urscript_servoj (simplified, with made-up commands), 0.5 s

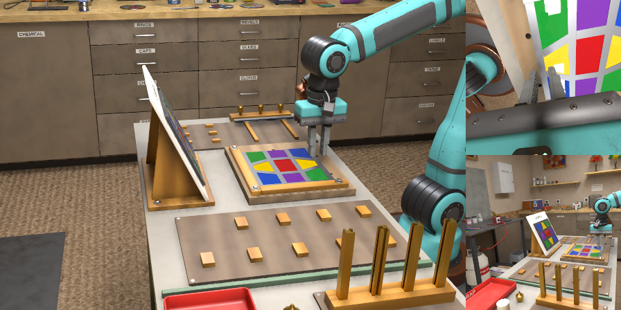R joints 3 -17 125 0 72 100, 464 -19 35, 0 0 -100, 98 -22 0, 19. Camera 1216 969 571, -43 -80 -41, -89 46 1
servoj([0.0472, -0.3010, 2.1808, -0.0023, 1.2641, 1.7469])
rq_move(212)

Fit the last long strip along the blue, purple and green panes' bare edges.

servoj([0.3846, -0.3078, 2.1492, 0.0054, 1.2984, 0.7603])
rq_move(205)
